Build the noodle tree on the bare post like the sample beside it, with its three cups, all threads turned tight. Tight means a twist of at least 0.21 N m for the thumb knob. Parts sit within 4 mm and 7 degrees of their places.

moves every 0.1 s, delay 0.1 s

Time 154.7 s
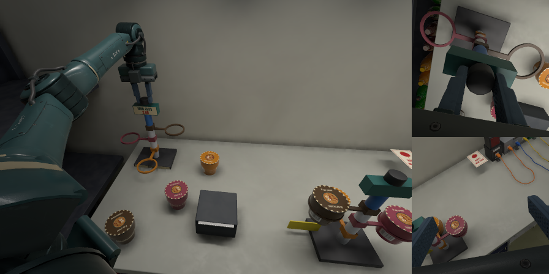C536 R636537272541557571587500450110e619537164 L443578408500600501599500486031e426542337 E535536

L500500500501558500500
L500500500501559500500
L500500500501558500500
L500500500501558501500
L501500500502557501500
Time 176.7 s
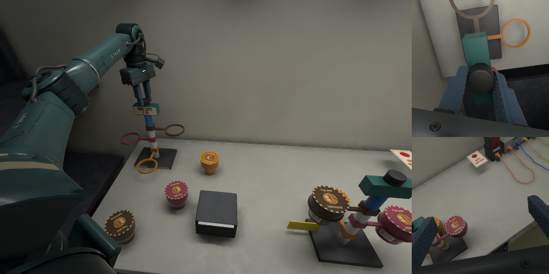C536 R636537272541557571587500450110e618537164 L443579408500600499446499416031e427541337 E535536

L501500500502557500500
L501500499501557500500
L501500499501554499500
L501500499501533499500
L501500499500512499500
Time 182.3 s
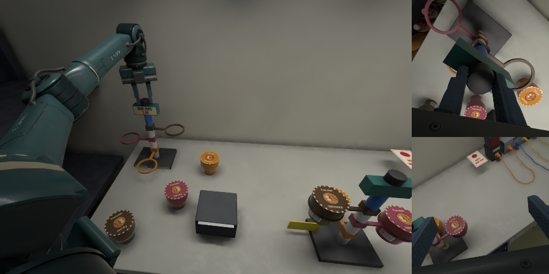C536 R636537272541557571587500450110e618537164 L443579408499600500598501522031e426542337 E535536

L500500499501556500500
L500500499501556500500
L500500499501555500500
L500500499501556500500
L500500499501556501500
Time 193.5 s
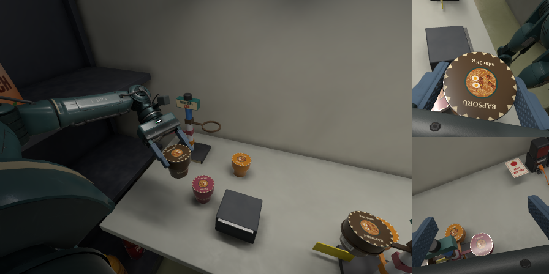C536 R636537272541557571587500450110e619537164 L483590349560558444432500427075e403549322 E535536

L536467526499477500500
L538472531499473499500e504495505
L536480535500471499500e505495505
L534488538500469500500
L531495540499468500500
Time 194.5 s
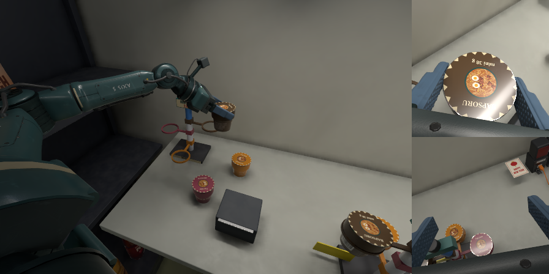C536 R636537272541557571587500450110e619537164 L517574386577558526532500405075e412546329 E535536

L503502526500470501497
L498502523500469501500
L493501520499468500497
L489501518500468499497
L485501515500469500497e518499509
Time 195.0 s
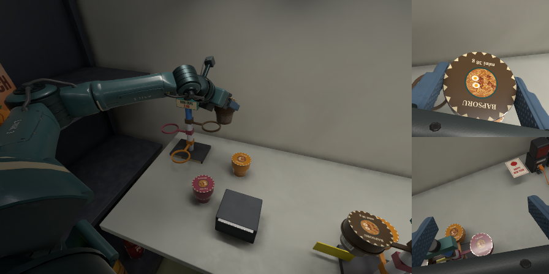C536 R636537272541557571587500450110e618537164 L517574399550558564579500439075e419545334 E535536

L483502510500469500500
L482504505500469500500
L481508500499468500500
L480510495499469500500
L479513489499469501500
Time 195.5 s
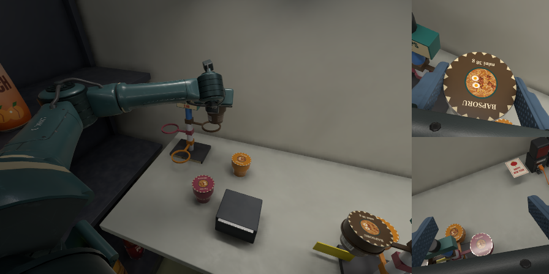C536 R636537272541557571587500450110e619537164 L507576402506557582600499493075e430546338 E535536

L477516483499469501500
L476518477499469500500e521502505
L477518475499470500500e518495504
L480515477499475501500e518490504
L486512483499483501497e513491503
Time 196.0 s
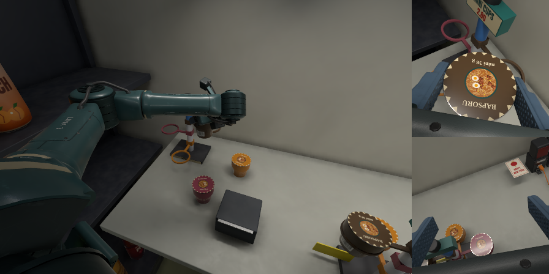C536 R636538272541557571587500450110e618537164 L495586391461557572588499548075e441549341 E535536

L494506492500492500497
L498500498500497500497
L500500500499500500497
hold
L500500500
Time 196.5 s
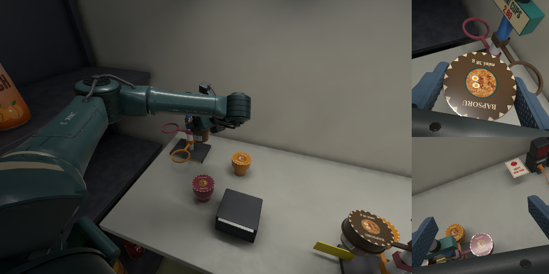C536 R636536272541557571587500450110e619536164 L493586388453557567582500558075e444545342 E535536

hold
hold
L504500511e507496501
L509501523e513491502
Re499498499 L512501531e520486502
L512501534e523489502
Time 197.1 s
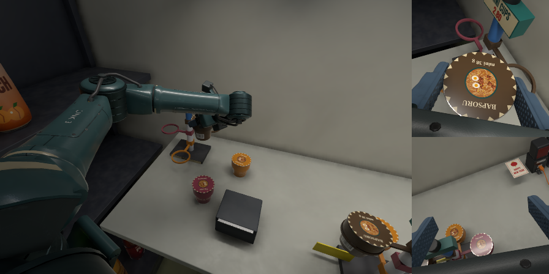C536 R636538272541557571587500450110e619537164 L495588395453558567582500558075e447544343 E535536

L513499535
L513500535
L512500531
L510502525
L506511514
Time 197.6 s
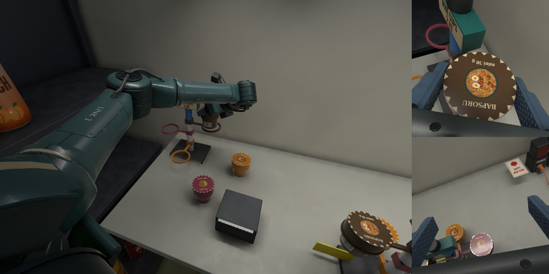C536 R636537272541557571587500450110e618536164 L501587413453557567582500558075e460542343 E535536

L502520505
L499524501
L500525500
L500521499
L501517499
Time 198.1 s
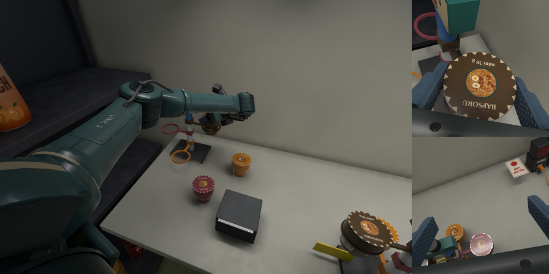C536 R636537272541557571587500450110e618536164 L502599416453557567582500557075e465547343 E535536

L500509500
hold
hold
L499501500500499500521
hold
hold
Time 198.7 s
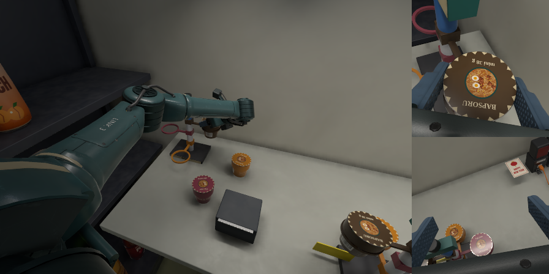C536 R636537272541557571587500450110e618536164 L502602416453557567582500558078e466550342 E535536

hold
hold
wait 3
L501498499
L504491495
L507483491
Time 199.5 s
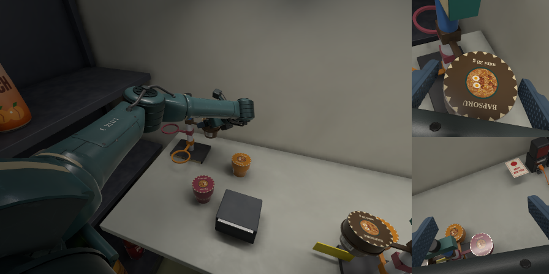C536 R636537272541557571587500450110e618536164 L502602415452557567582500558096e466550342 E535536

L508478489
L507480489
L504488493
hold
hold
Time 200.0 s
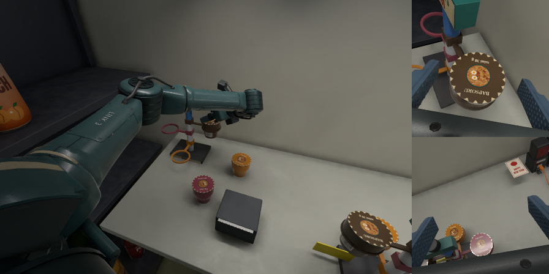C536 R636537272541557571587500450110e618536164 L506592410453557567582500558096e465545343 E535536

L500500501
hold
L500492501500505500500
L500478502500513499500
L499465502501520499500
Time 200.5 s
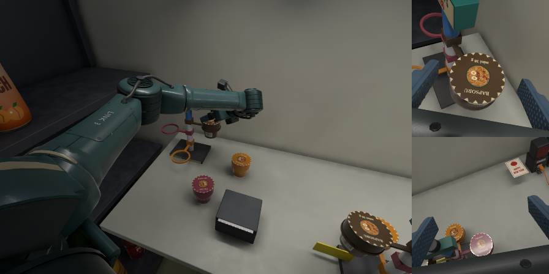C536 R636537272541557571587500450110e618536164 L506591411454557568583500555096e464544343 E535536

L500457501501527500500
L503458498500530500500e451479494
L505463496500531500500e453483491
L506473492500531500500
L508480488501531500500
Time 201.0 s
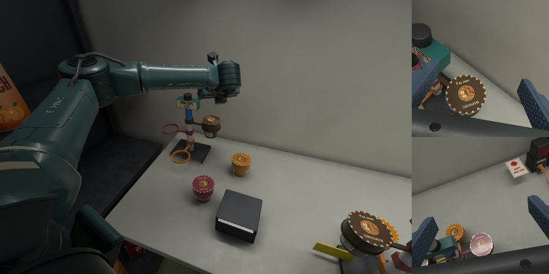C536 R636537272541557571587500450110e618536164 L507570410493557582600500509096e440534341 E535536

L509488485501531499500
L510495482500531499500
L510498478500530500500
L509499475500531500500
L506500473500531500500
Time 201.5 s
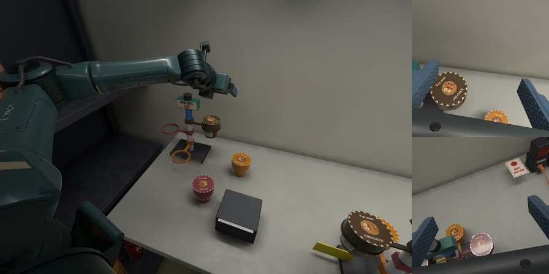C536 R636537272541557571587500450110e618536164 L512565401540557572588500452096e420536334 E535536

L503500471501531500500e476503485
L500501469501531500500e480502486
L498501468500531500500
L495507467500531500500
L492516467500531500500
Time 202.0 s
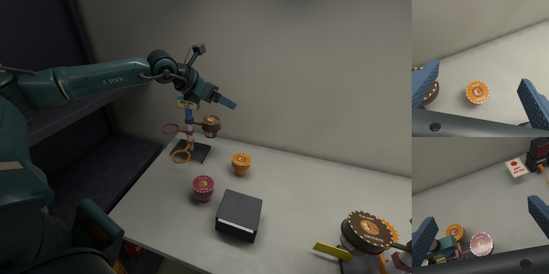C536 R636537272541557571587500450110e618536164 L513565384573557537545500411096e408538326 E535536

L489526468501530500500
L487537472501527500500
L485546477500523500500
L485549483500519499500
L485550486501516500500
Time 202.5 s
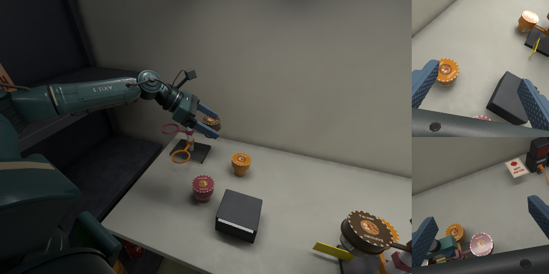C536 R636537272541557571587500450110e618536164 L507582368582557496495500400096e404543323 E535536

L485551487501514500500
L485550488500513500500
L485552488500514500500e512511509
L487547490501513500500e513511509
L489539492501510500500e512511508
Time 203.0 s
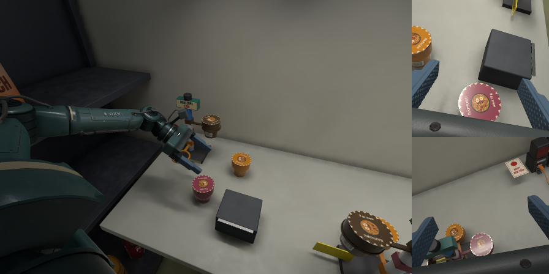C536 R636537272541557571587500450110e618536164 L498610361578557473468500405096e407549326 E535536

L492527494500507501500e509507506
L496511497
hold
L500499500501500500500
hold
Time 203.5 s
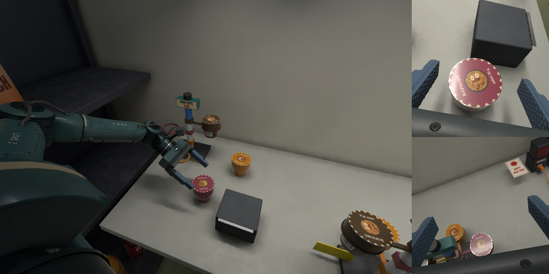C536 R636537272541557571587500450110e618536164 L494621358574557465457500410096e411552328 E535536

hold
L504507499
L508515497
L510519496499499500500
L510519496
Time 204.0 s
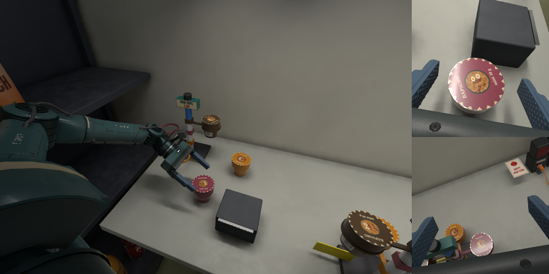C536 R636537272541557571587500450110e618536164 L496624357574557465457500410096e413553329 E535536

L507517497
L505515499
L502509500
hold
hold
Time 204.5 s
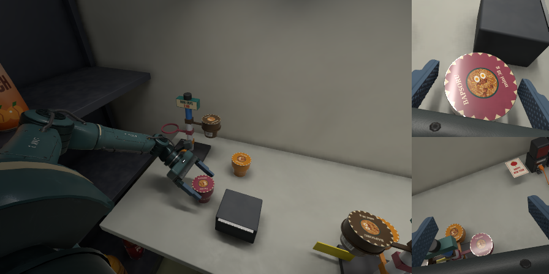C536 R636537272541557571587500450110e618536164 L500633356575557465458500409096e417558331 E535536

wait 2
L500501500500500500497
hold
L500500500500500500497
L500500500500500500497
L500500500500500500497
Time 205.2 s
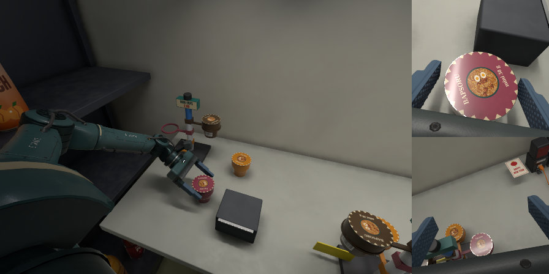C536 R636537272541557571587500450110e618536164 L500633356575557465458500409090e417558331 E535536

L500500500500500500497
L500500500500500500497
L500500500500500500497
L500500500500500500497
L500500500500500500497
